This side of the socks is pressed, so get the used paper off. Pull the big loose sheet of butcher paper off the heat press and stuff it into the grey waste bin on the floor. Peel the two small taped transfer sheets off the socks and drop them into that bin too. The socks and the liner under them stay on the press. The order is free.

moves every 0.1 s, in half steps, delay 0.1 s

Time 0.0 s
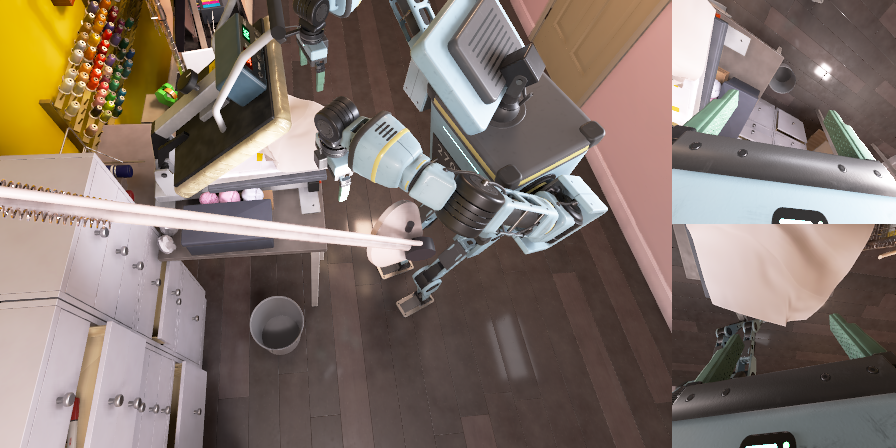C562 R497701483499600500458500591110e553649536 L512698386499600499542500409110e574647340

hold
E510497
E534490
E568479
E599470
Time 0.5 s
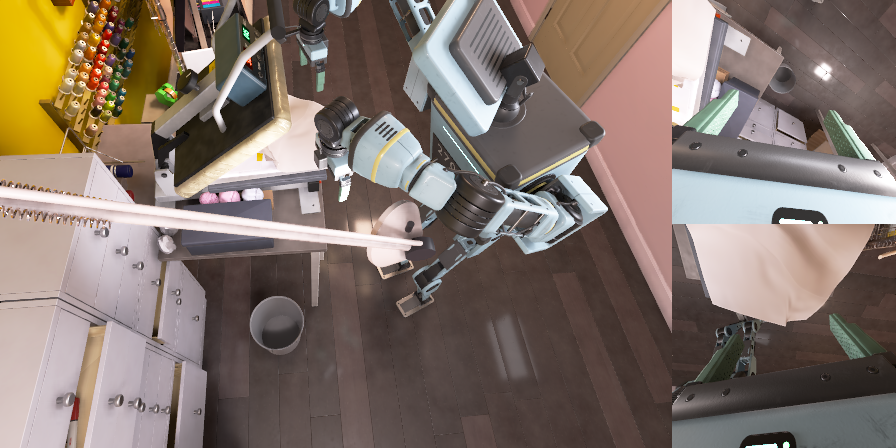C562 R497701483499600500458500591110e553649536 L512698386499600499542500409110e574647340

E620463
E624462
E611466
E582475
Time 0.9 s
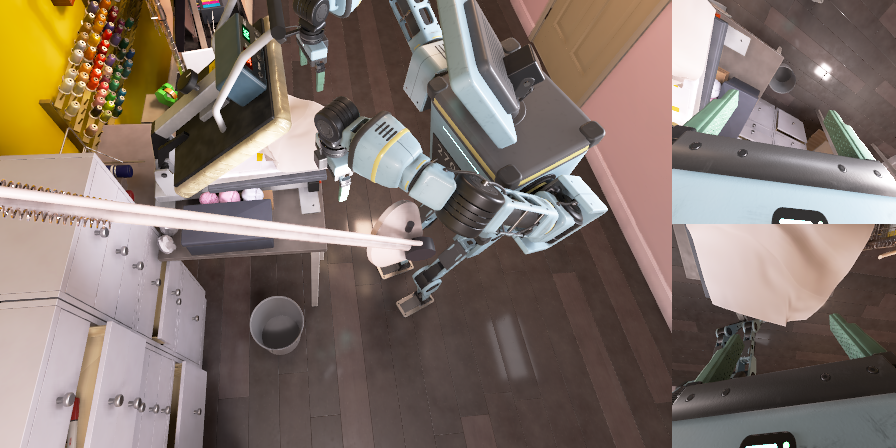C562 R497701483499600500458500591110e553649536 L512698386499600499542500409110e574647340

hold
hold
hold
hold
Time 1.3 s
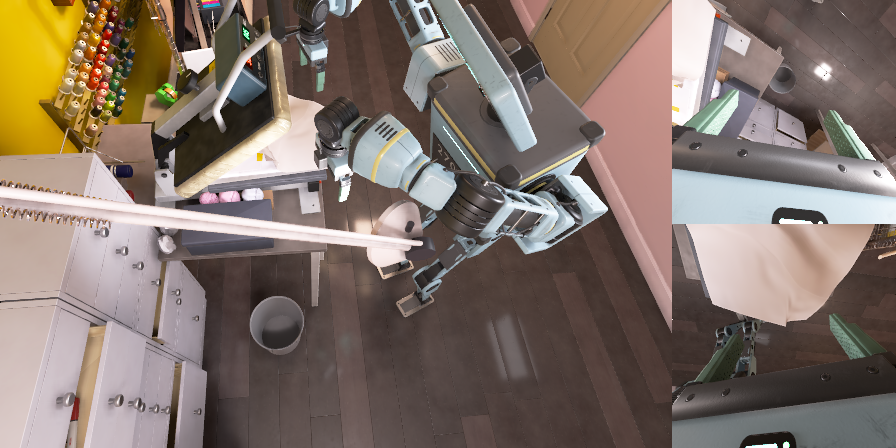C562 R497701483499600500458500591110e553649536 L512698386499600499542500409110e574647340

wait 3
R503496503499500502493 L503490497498502501500
R506490508499502502486 L508476492495506505500
R512484516499502504500 L516456488489512510500
R519478522498502506493 L520438480484516512500
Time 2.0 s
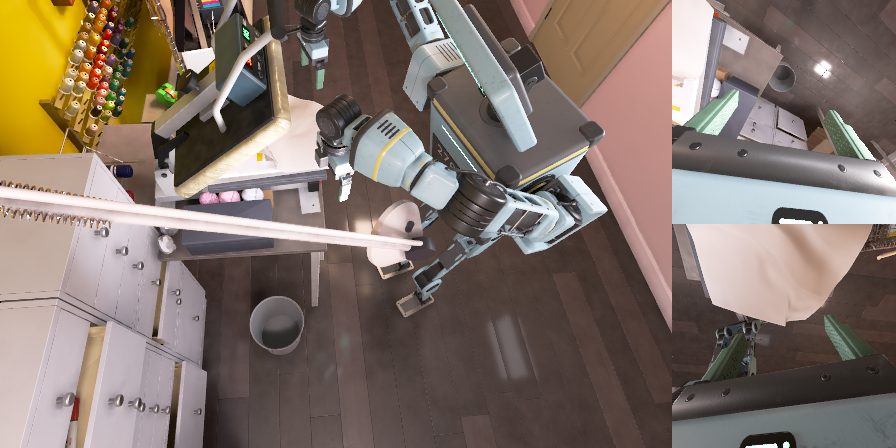C562 R498700485498600500459499591096e556651538 L513695385497600496539498408110e576643339

R524470527497504505500 L525422476482520514500
R525466529496506507494 L527414474479524517500
R525466529498506508500 L529414475479526517500e554446489
R525466531498504508493 L531424475481524518500
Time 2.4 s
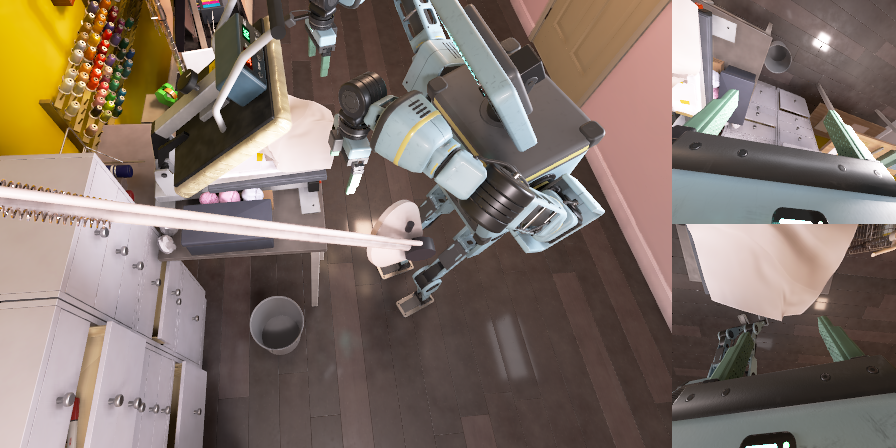C562 R503694490492600497462500592083e563656544 L518678380484597484524488404110e586633337

R525466531498504508500 L536452481489524518500
R525466531498504508493e546502514 L540488490495526517500
R525464531498506508500e551494511 L546528498504526518500e530514423
R527464530496506507493e547498510 L552558505512526516500e521532410
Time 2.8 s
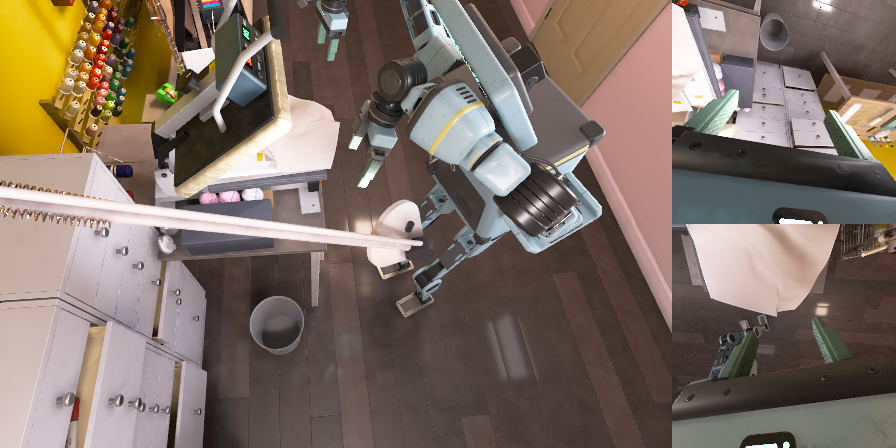C562 R508686498486599495465499594069e572658548 L526670377467593482508483402110e595630326

R527464530496504507500e554490508 L554578508518528517500
R525466531498504508500e560480501 L555586512519528515500
R521468528498504508500e549486501 L559590513519528513500
R519472524498504506500 L559590513519528513497
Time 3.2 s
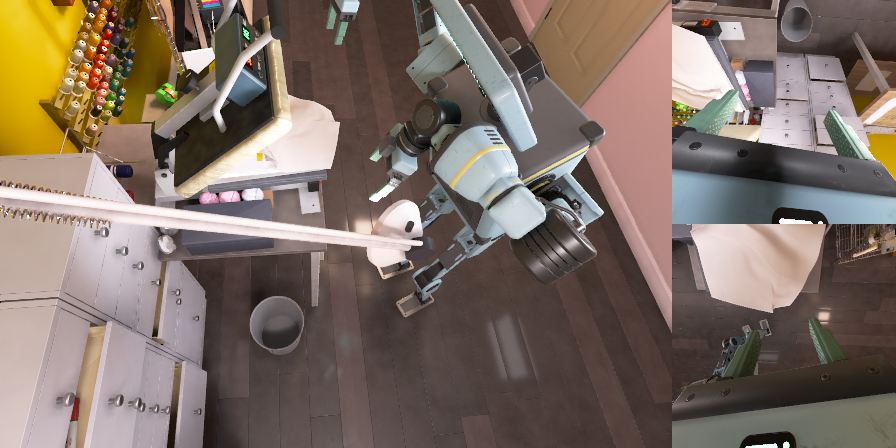C562 R514678504480598493468500595062e583656549 L538687379454589501488495401110e601638308

R512480518499504504500 L557588513519528515500
R508490510 L552588514521526514491
R503494505 L537582518524524512500
R501498502500500500500 L521576522527520509494e500576454
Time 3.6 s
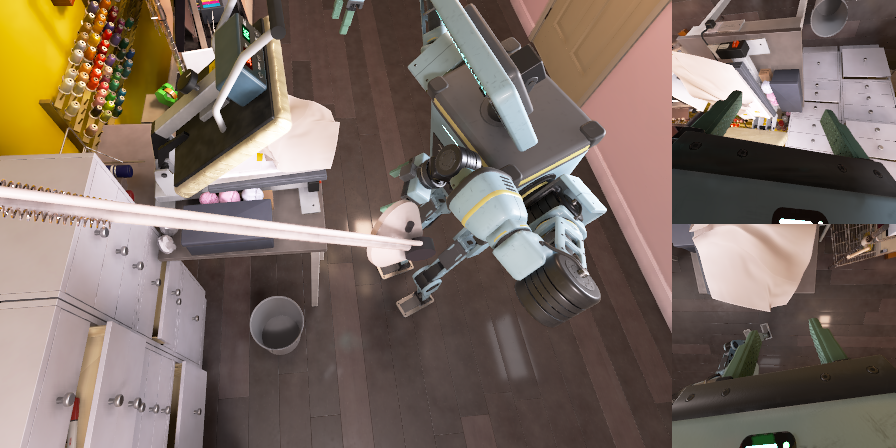C562 R517675507477597493470500595062e587656549 L549706382447581524468508405100e604653295

Re500504500 L500572525531516506500e493586463
L484568529534512505493e486602467
L474560528536510505500e490604475
L470564527536508503493e492608481
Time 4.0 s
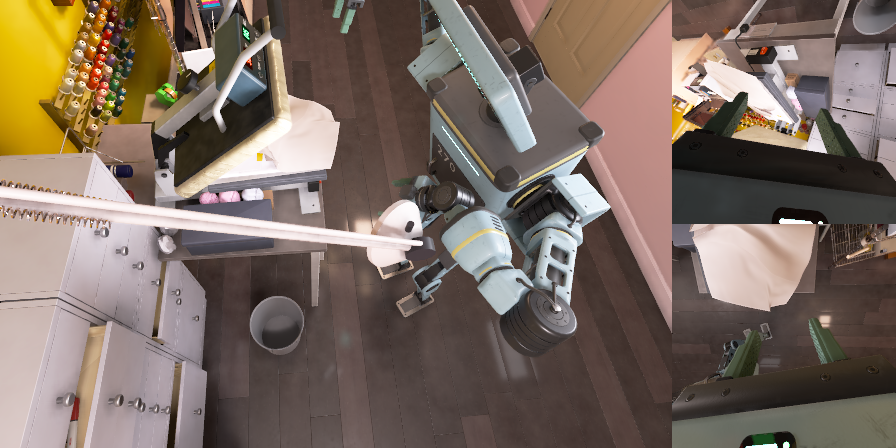C562 R517674508477597493470500595062e587656550 L548722388447570548457527414087e602673288

L468562527536508503500e497610487
L468560527536508503500e502606494
L471554523532508504500
L476546519528506503500
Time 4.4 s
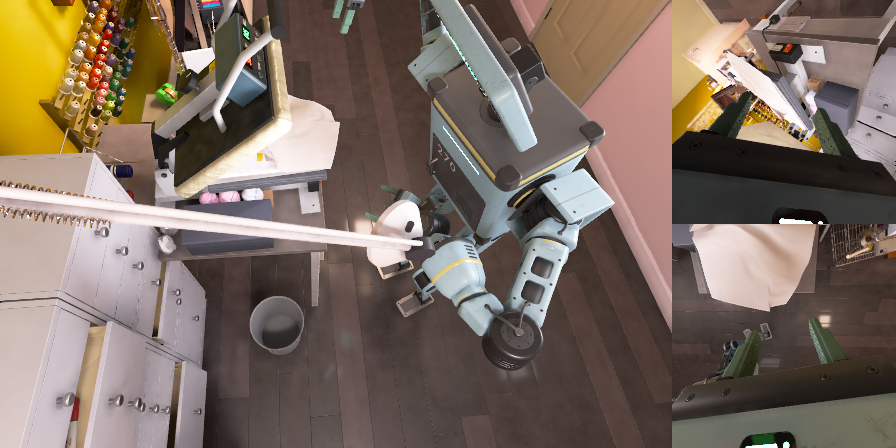C562 R517675508477597493470500595062e587656550 L542736394449553568451548427080e602695287

L482534512520504501500
L488520507512502501500
L495510505
L499504502502500501500
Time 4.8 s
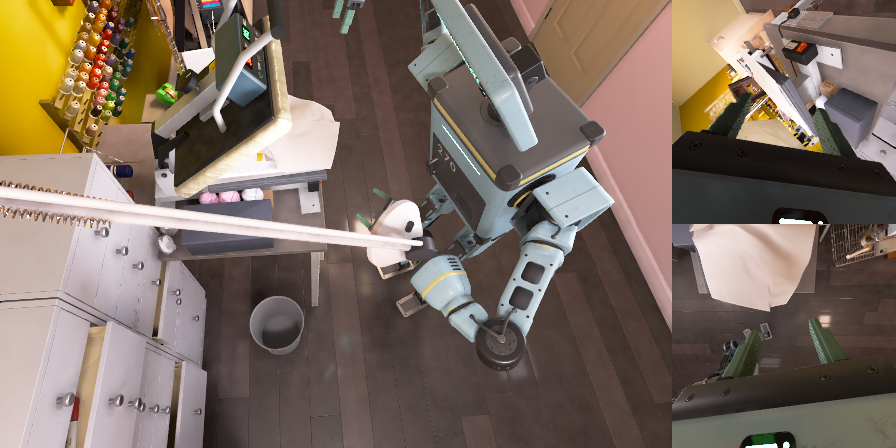C562 R517675508477597493470500595062e587656550 L539743396451543576448556435080e602704288

hold
hold
L500502500
R498508499e497508497 L500510500e499516498
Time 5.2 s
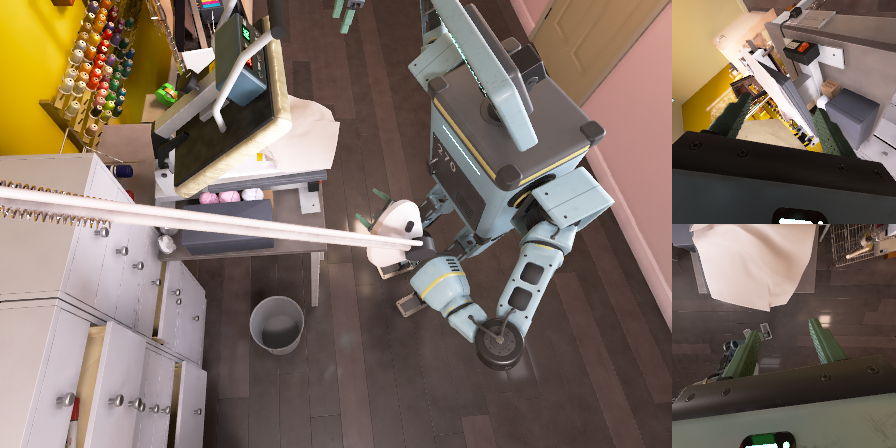C562 R517675508477597493470500595062e587656550 L539743396451542576448556436080e602704288

R496522499501500498500e493522496 L498522499501500498500e497540495
R495536497e491536494 L500536500e498566493
R497542497501500498500e493546494 L500542500e498578493
R500548500e497554495 L500550500500500500500e500586494
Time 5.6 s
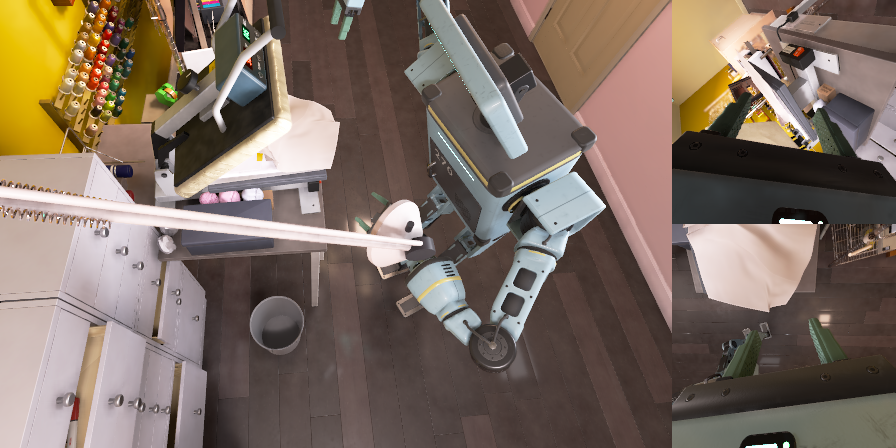C562 R516682507479597493470500595062e585663549 L539751396452542576449557436080e602717287

R501548502e501554496 L500548500e501584496
R502542501e503550495 L500542500e501574496
R502538501e502546494 L498538499e501568496
R502538501e501544496 L499538498e501564498
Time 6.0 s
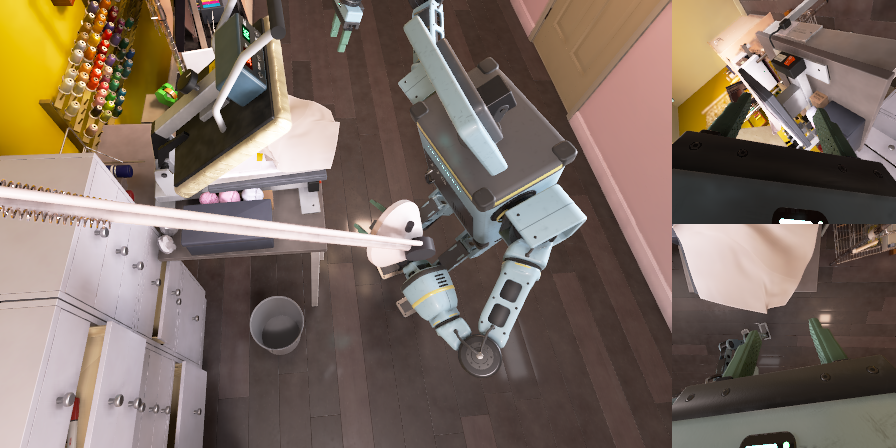C562 R516692507479597493470500595062e585674548 L539761396452542577449557436080e602734286

R502540501e503544497 L500538500e502562499
R500538500e503542497 L500536500e500560500
R500536500499500502500e503542497 L500536500499500502500e500560500
R500536500e503544497 L498538499e502560501
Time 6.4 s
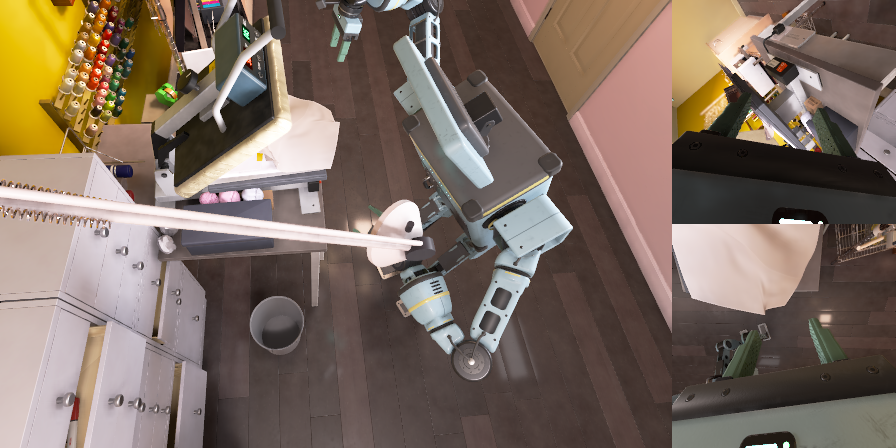C562 R516701507478597493470500595062e586684547 L539769396452543576449557436080e602747286

R502538501e502542499 L498536499e502558501
R502540501e502542499 L500538500e503558503
R500538500e501540498 L500536500e503556503
R500536500e501540498 L500536500e503556503
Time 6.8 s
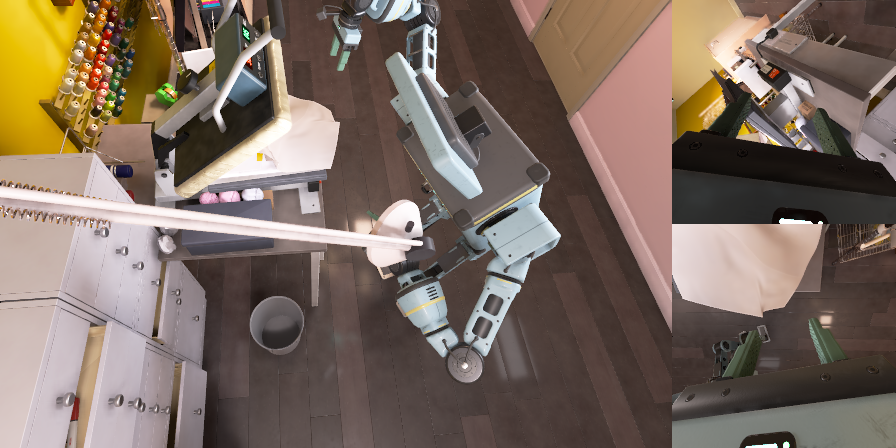C562 R516709507478597493470500595062e586693546 L539777396451542577448557436080e602759286

R500536500e503540497 L500538500499500502500e505558503
R502536501e503540497 L500536500e505560505
R502528501499500502500e503536497 L498526499e501556504
R502514501e503522497 L498514499e503542505
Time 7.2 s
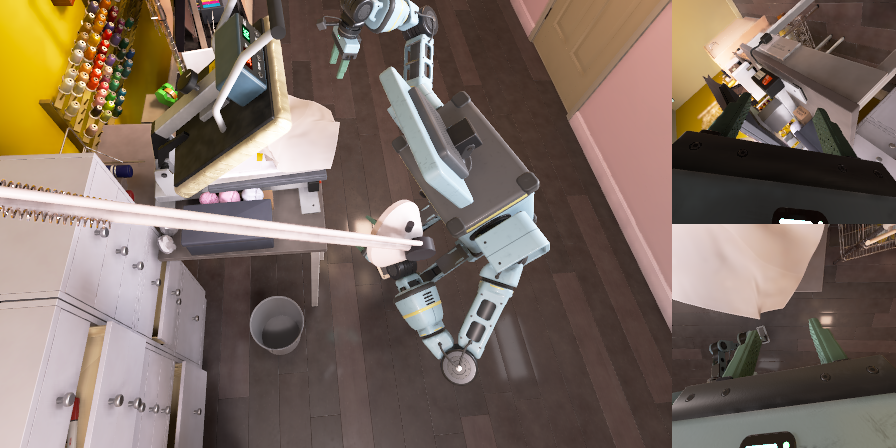C562 R517716507477597493470500595062e586701546 L539785396451542576448556436080e603772287

L500504500e505522505
Le503506503
hold
hold
hold
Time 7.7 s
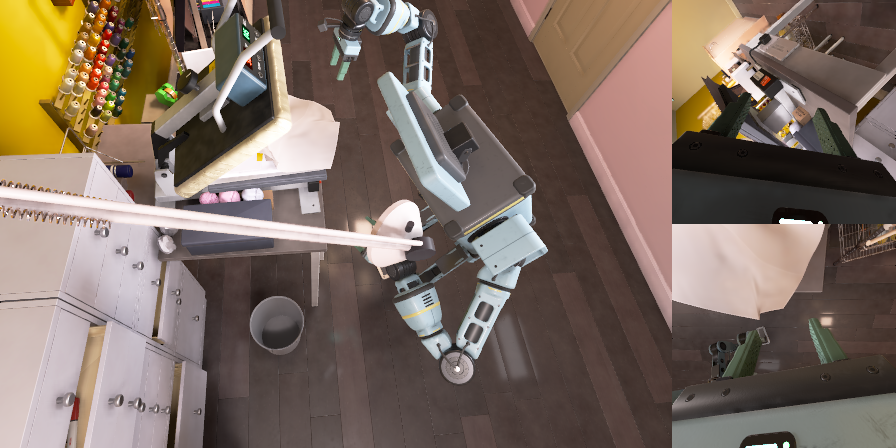C562 R517717508477597493470500595062e587702546 L539785396451542577448556436080e603775288

R500502500 L492492506497500503500
L483480518494500507500
L469464531490500508500
L458450543487502511500
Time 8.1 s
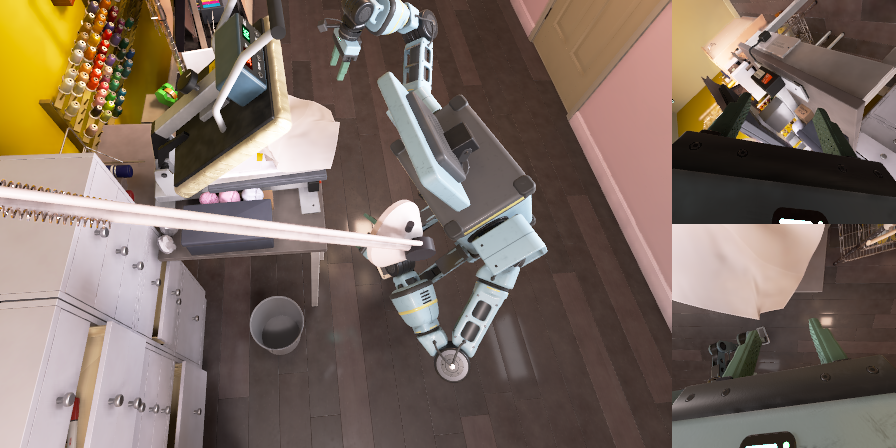C562 R517717508477597493470500595062e587702546 L535780400450543575445551434080e596774291

L450442549484502514500
L449440553483502516500
L448438555483502516500
L446436554484500514500
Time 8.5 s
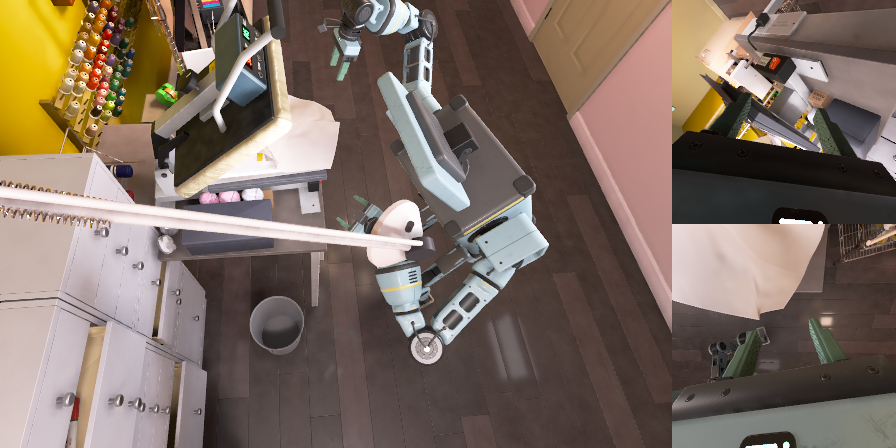C562 R517717508477597493470500595062e587702546 L524767412446546570439536429080e576766303

L447436552482500514500
L449436553481502516500
L449438553483502516500
L446440554484502514500
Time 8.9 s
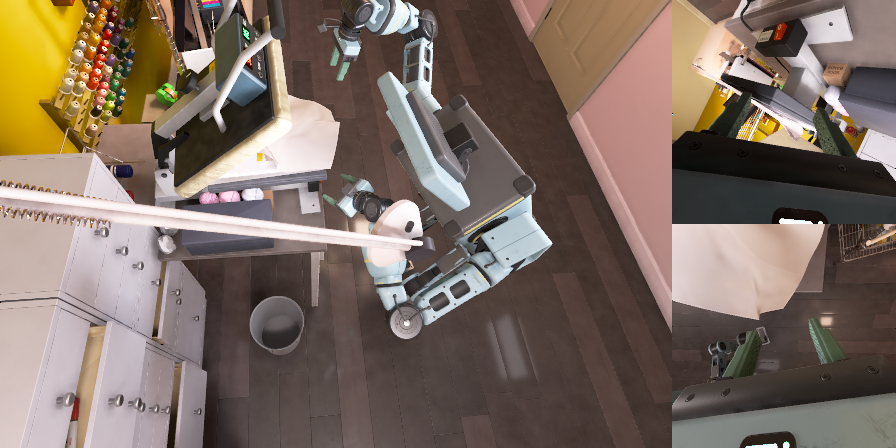C562 R517717508477597493470500595062e587702546 L512753423441549564435519426080e561752317

L446448556482504512500
L443456559481504508500
L443474561481506503500
L447486561482506499500
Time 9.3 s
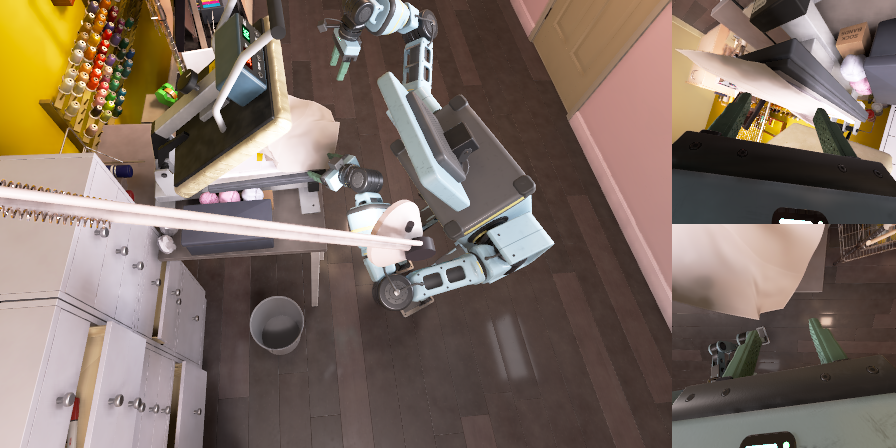C562 R517717508477597493470500595062e587702546 L500744436440555559432505427080e553737332

L459494547486504498500
L473498530490504497500
L486500513
L495500503
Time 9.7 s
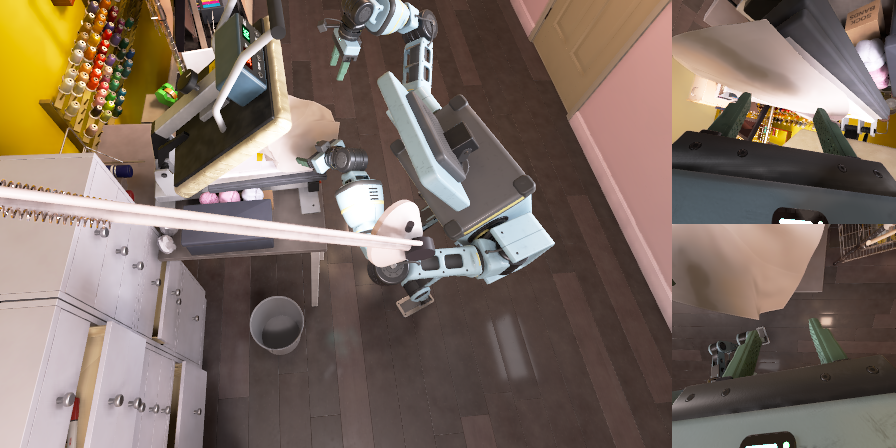C562 R517717508477597493470500595062e587702546 L494743444443560556430500429080e551731343

hold
hold
L493510504
L485518509498500499500
L482526514
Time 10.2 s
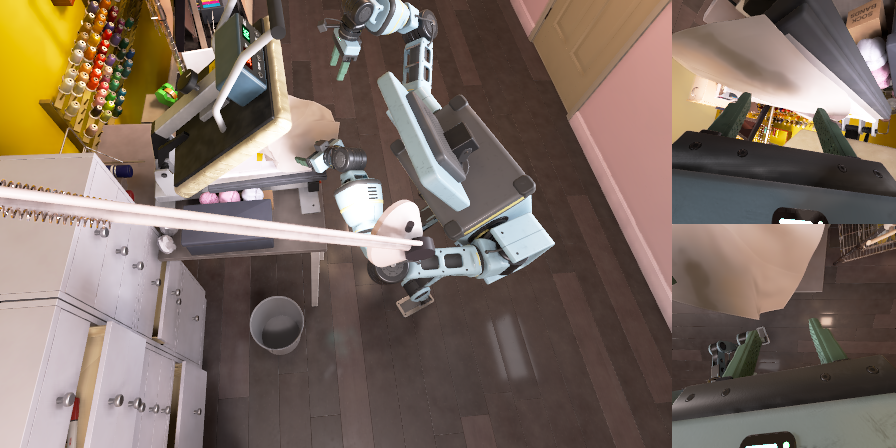C562 R517717508477597493470500595062e587702546 L492744444443560556430500429080e551732344

L482526514499500498500
L488518507
L495508503
hold
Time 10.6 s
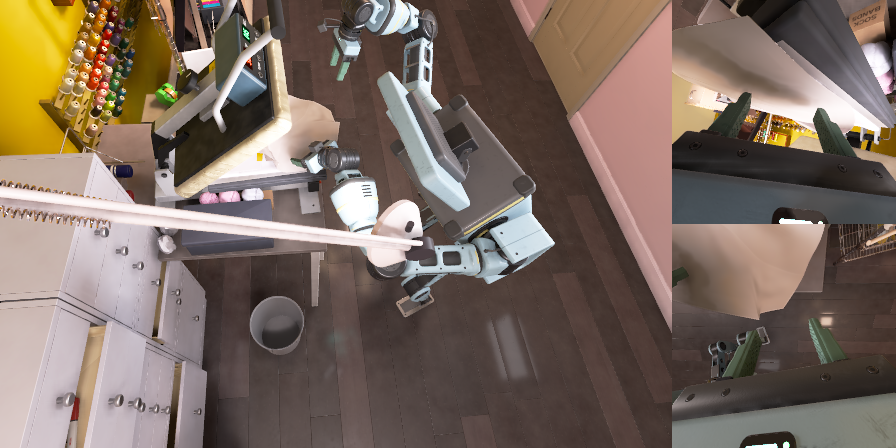C562 R517717508477597493470500595062e587702546 L489749446444561555430500429080e550733346

hold
L502508499
L504516499501500502500
L504518499
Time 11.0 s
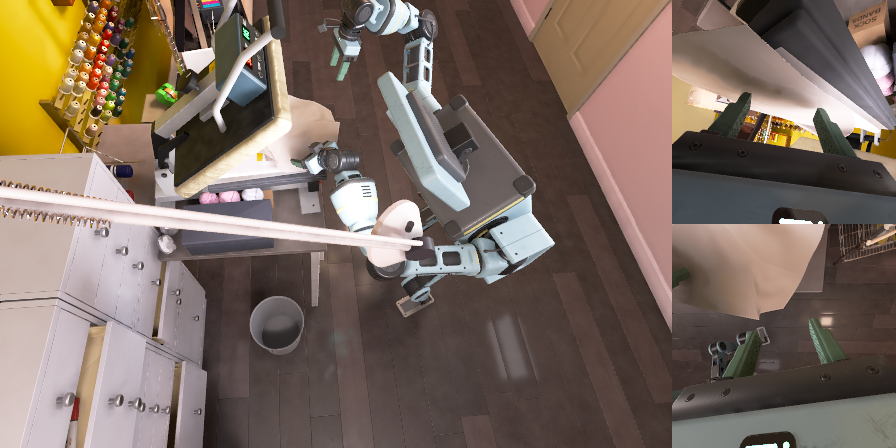C562 R517717508477597493470500595062e587702546 L490750446443561556430500429080e550735346

L502516499501500502500
L502510499
hold
hold
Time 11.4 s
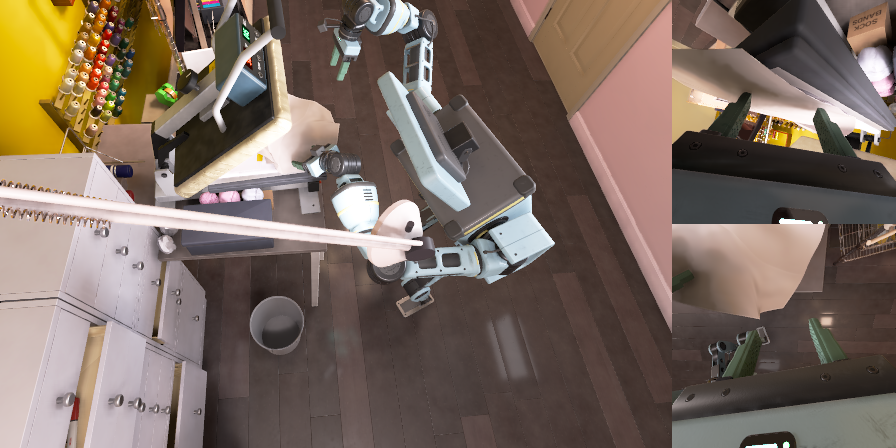C562 R517717508477597493470500595062e587702546 L490752446442559556430499429080e550736345

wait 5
L500508500500500500490
L500508500501500502490
L502508501501498504490
L500508500499498504490
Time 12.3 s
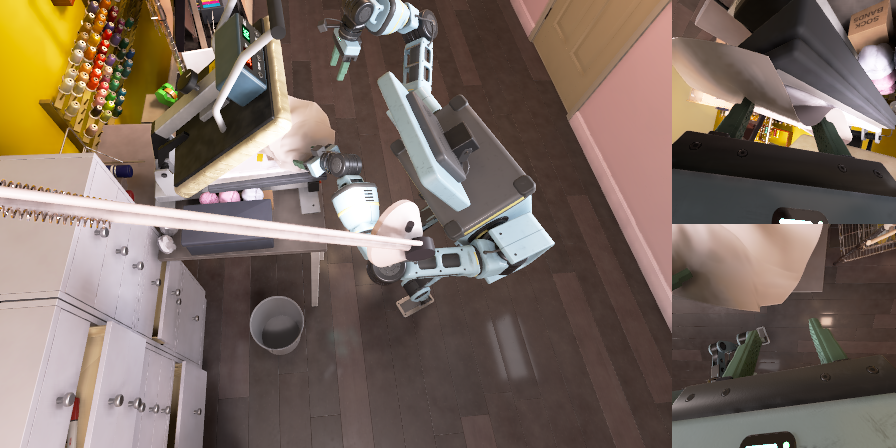C562 R517717508477597493470500595062e587702546 L491752446441557557430498429065e551737344

L499508498499500502490
L497508495499500502490
R498500499 L496508493499498502490
L497508495500498500490
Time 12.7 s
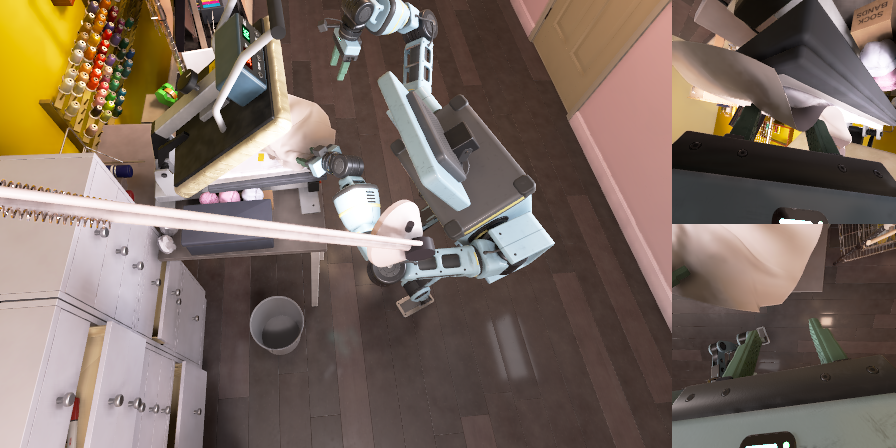C562 R517717508477597493470500595062e587702546 L491752446439554558430496429046e551738343

L499508498500500500490
L499508498500500500490
L499508496500500500490
L499506496501498502490
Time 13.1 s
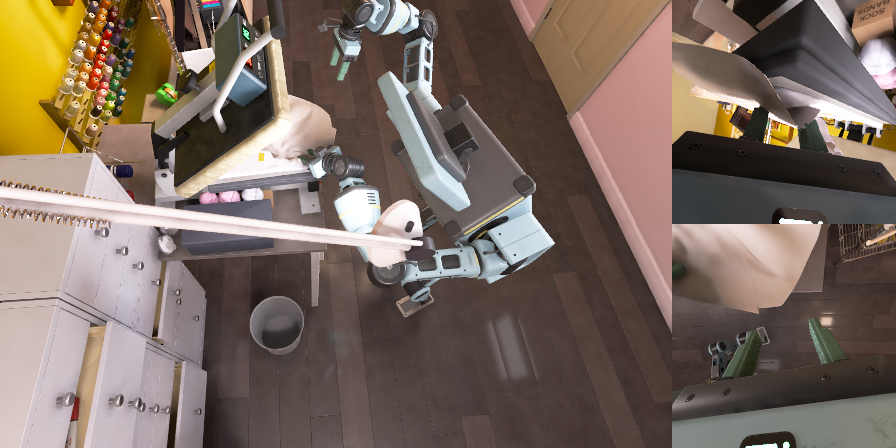C562 R517717508477597493470500595062e587702546 L491752447438552559429496429029e551739343

L498498493501498502490
L496488491502498501490
L493488488500498500490
L499490496499500502492
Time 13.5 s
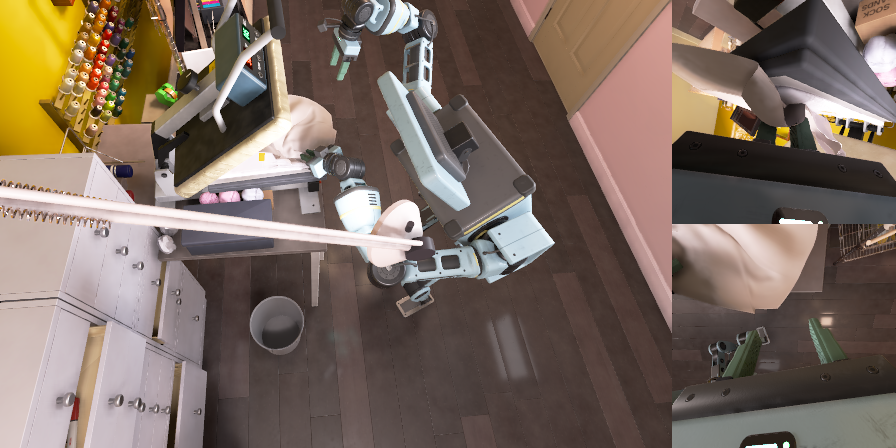C562 R517717508477597493470500595062e587702546 L491750446437550559430497429012e551739342

L500492500499500502495
L500492500
L500492500502500501500
L500492500
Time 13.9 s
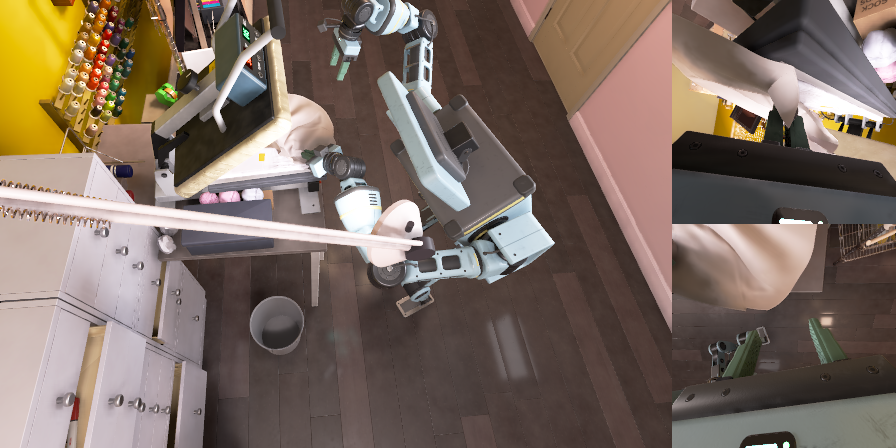C562 R517717508477597493470500595062e587702546 L491748446437550559430496429004e551738342

hold
hold
hold
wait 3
L495490495498500499500
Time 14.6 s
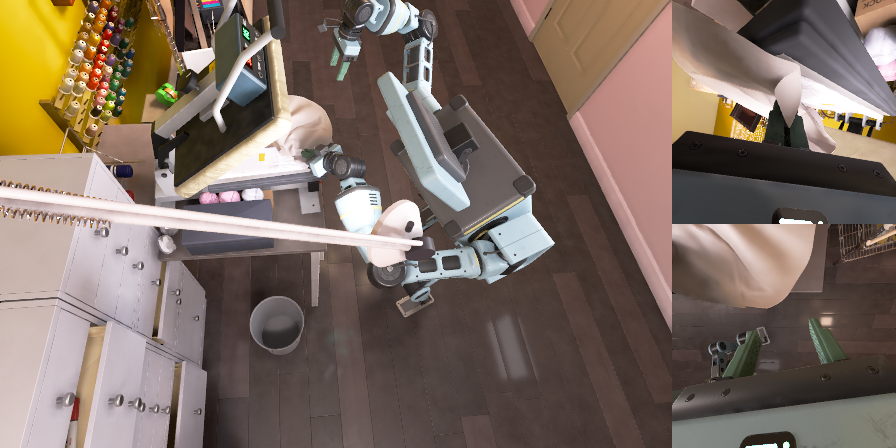C562 R517717508477597493470500595062e587702546 L491747446437549560430497429004e551738342

L493480488499500498500
L491468481498500493500
L488462474496500491500
L489464462496498491500
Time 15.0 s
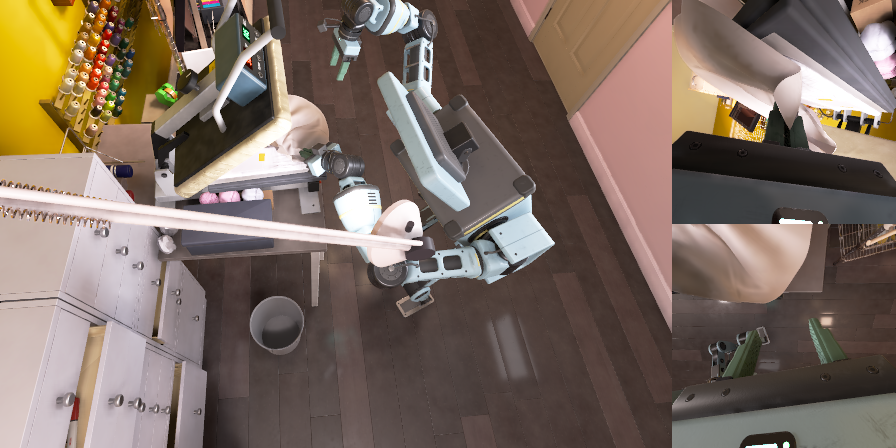C562 R517717508477597493470500595062e587702546 L489742443438552559430498429003e551732341

L492468452496498493500
L492476452497498495500
L495484465499498498500e505496481
L498494483e503502490
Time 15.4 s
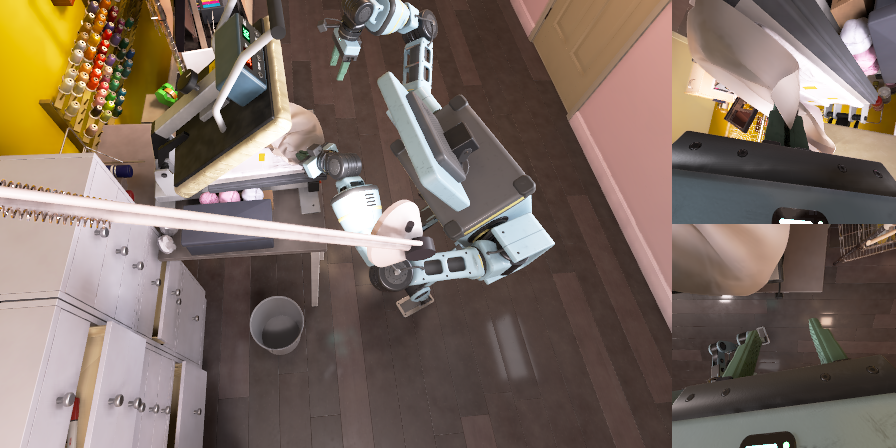C562 R517717508477597493470500595062e587702546 L487736433440557557431500428003e552729335

L499498496e501502496
Le500502500
hold
hold
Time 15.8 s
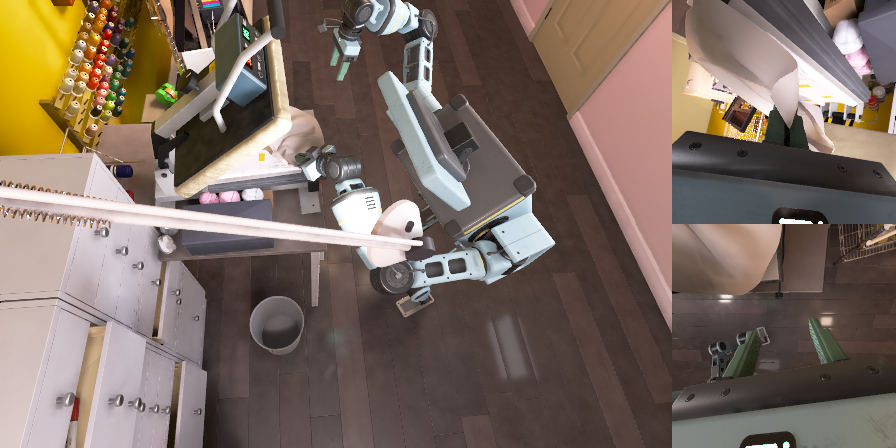C562 R517717508477597493470500595062e587702546 L487735432440557556431500427003e552729335

hold
hold
hold
hold
R500498500499500502500 L497502487
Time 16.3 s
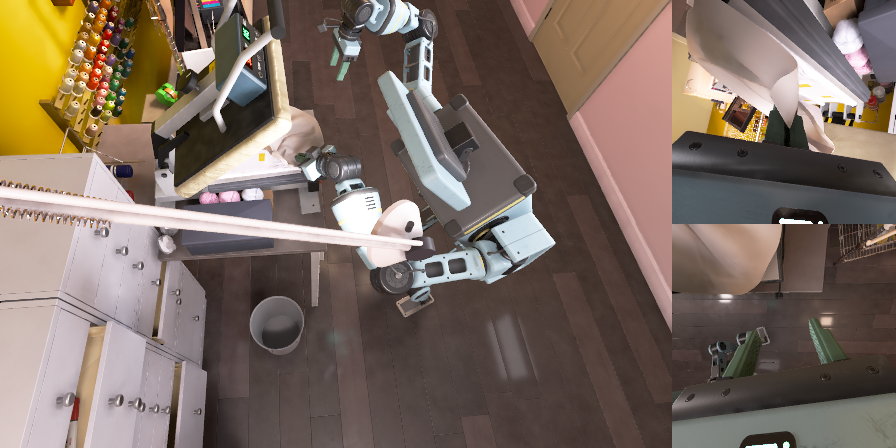C562 R517717508477597493470500595062e587702546 L487735432440557556431500427003e552729335

R498494501e512490493 L496504470
R496486501498500506500e518484488 L489506446501500502500
R496480499498500508500e519486491 L484510426503498505500
R496476501497500510500e511494497 L479512408505498505500
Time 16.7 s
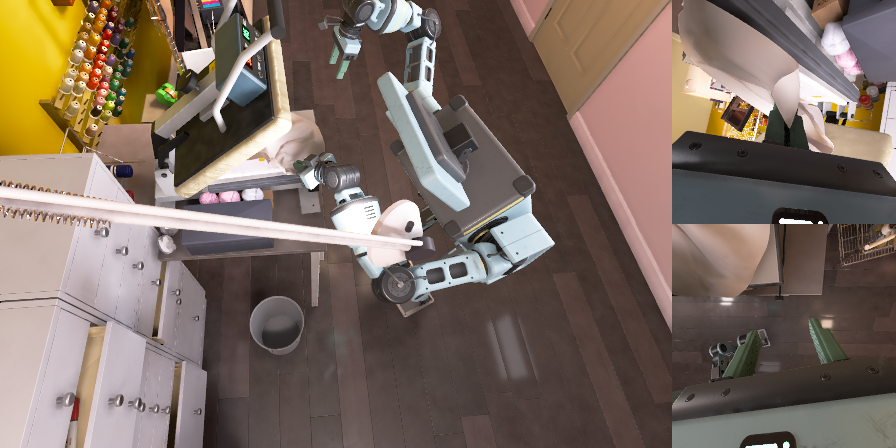C562 R516714508473596492470500595062e589699544 L485737421439555557432499427003e555732326

R495476503497500510500e506500500 L478514395505498503500
R493474502497500512500e504502501 L478516389505498503500
R493474502495500511500e504502501 L478516387504496501500
R494474500495500511500 L478516389507492498500
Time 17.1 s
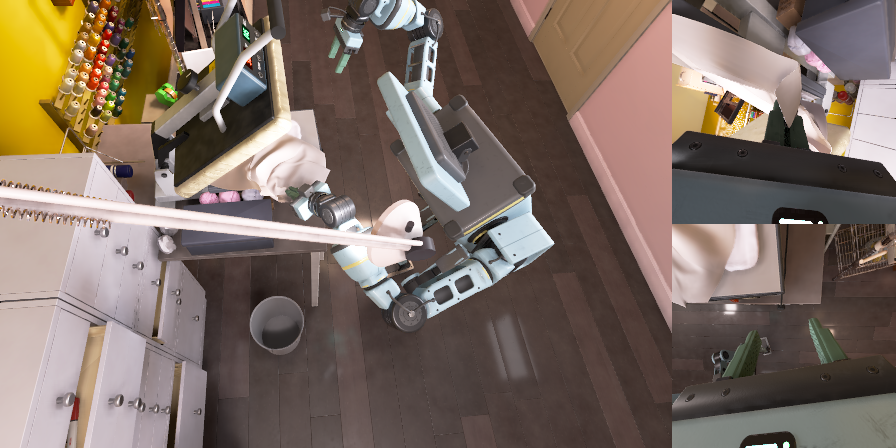C562 R515709508466593489470500595062e591699544 L480740398437552558433501426004e562739311

R493474502497500512500 L478518389510486494500
R493472502497500512500 L478522387511480488500
R493472502497500512500 L480522387513476483500
R493474502497500512500 L482522388515474481500
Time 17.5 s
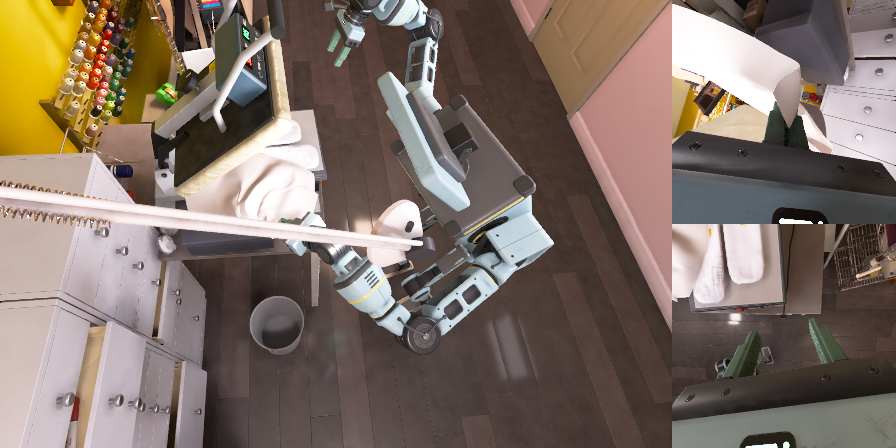C562 R513703509458590487470500595062e591700544 L476745373433552553444513418003e571743300

R493474502497500512500 L482522394515472481500
R494476500497500510500 L483524407518470480500
R494482500498500508500 L485522422522468479500
R496488501497500505500 L491524440525464477500
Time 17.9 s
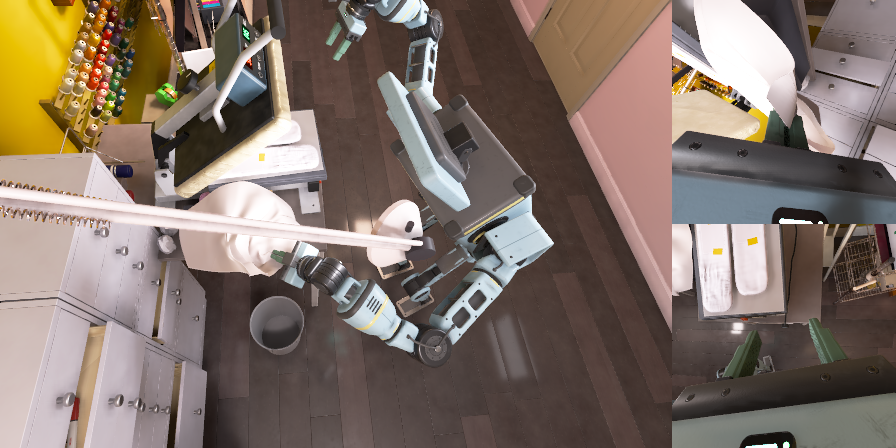C562 R512698509451586485470500595062e591700544 L472749352430555546467532411003e576745294

R498490501497500503500 L493524457527460476500
L494524467527458476500
L497524472527456476495
L498524475529456477500
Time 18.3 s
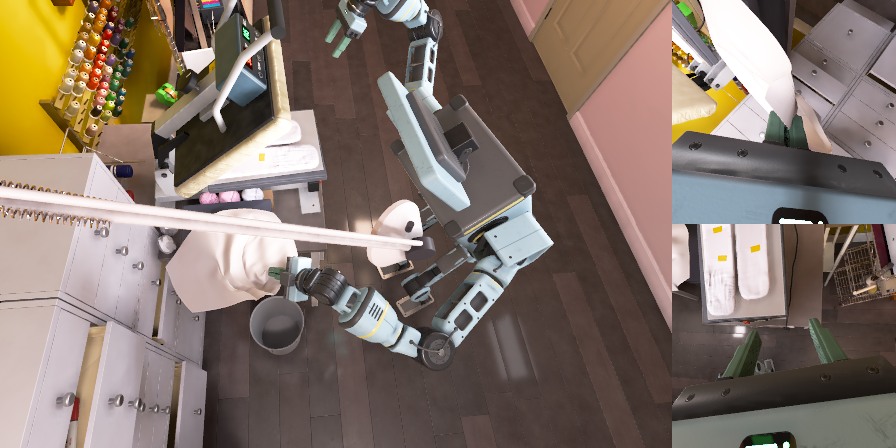C562 R512696509450585484470500595062e591700544 L471755344428560535503553415002e578746293

L498524475529456477500
L498524475529458477500
L498524475529458477500
L499526473529456475500
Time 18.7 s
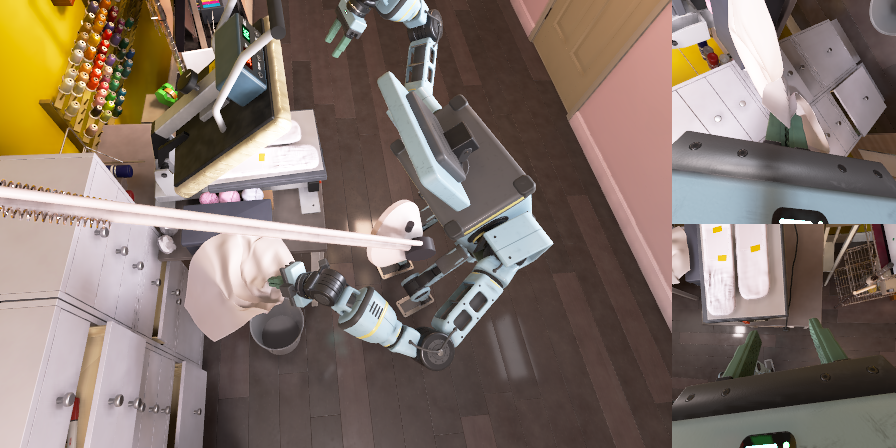C562 R512696509450585484470500595062e591700544 L471760338429566525538566435002e577748294

L499526473529456475500
L498524475531456477500
L498524475531456477500
L500524477529458477500
